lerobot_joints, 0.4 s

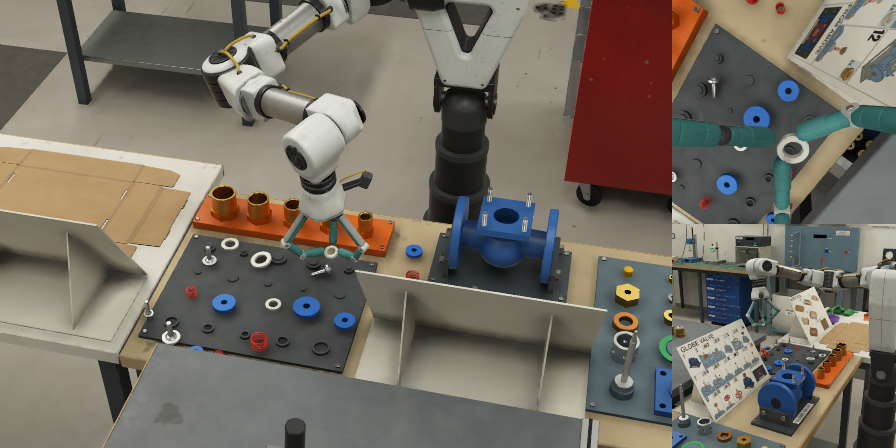R joints 75 36 -67 95 89 -108 54, 576 -158 196, -18 6 -98, 98 8 -17, 22, tips 0 -14 164, 17 8 166, -17 8 167. Torso joints 388. Base. Camera 1907 203 1445, -74 -20 -65, -24 97 -2
{"j1.pos": 75.3, "j2.pos": 35.8, "j3.pos": -66.5, "j4.pos": 95.5, "j5.pos": 88.7, "j6.pos": -107.7, "j7.pos": 54.4, "grip.pos": 12, "thumb_x.pos": 0.0, "thumb_y.pos": -14.4, "thumb_z.pos": 164.5, "index_x.pos": 17.1, "index_y.pos": 7.7, "index_z.pos": 166.2, "middle_x.pos": -16.7, "middle_y.pos": 7.7, "middle_z.pos": 166.7, "t1.pos": 388.1, "forward.pos": 0.0, "left.pos": 0.0, "turn_left.pos": 0.0}

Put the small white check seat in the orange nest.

{"j1.pos": 71.2, "j2.pos": 42.3, "j3.pos": -75.5, "j4.pos": 117.9, "j5.pos": 83.4, "j6.pos": -97.5, "j7.pos": 60.2, "grip.pos": 4, "thumb_x.pos": 0.0, "thumb_y.pos": -14.2, "thumb_z.pos": 164.4, "index_x.pos": 11.1, "index_y.pos": 6.7, "index_z.pos": 163.9, "middle_x.pos": -10.6, "middle_y.pos": 6.5, "middle_z.pos": 164.3, "t1.pos": 388.3, "forward.pos": 0.0, "left.pos": -0.1, "turn_left.pos": 0.0}
